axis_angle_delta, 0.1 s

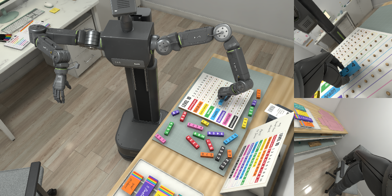R 420 -258 1083, 0 0 -100, 100 0 0, 81, tips 13 -10 103, 18 89 104, 3 90 105, -11 90 102, -24 88 86. L 154 563 885, 0 -1 -100, 36 93 0, 8, tips 13 -25 104, 13 -53 105, 5 -37 59, -8 -30 53, -18 -33 48. Base. Camera 1250 436 2099, -64 -19 -75, -21 97 -8

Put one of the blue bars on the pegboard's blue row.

right position: 0.0 0.0 0.0; rotation: 0.63 -0.78 0.01 0.1; thumb: 0.0 0.0 0.0
left position: 0.2 -0.1 0.0; rotation: -0.01 0.08 1.00 0.8; gripper: 0.0; thumb: 0.0 -0.6 -0.2; index: 0.1 0.6 -0.2; middle: 0.0 0.0 0.0; ring: 0.0 0.0 0.0; little: 0.0 0.0 0.0
base: 0.0 0.0 0.0
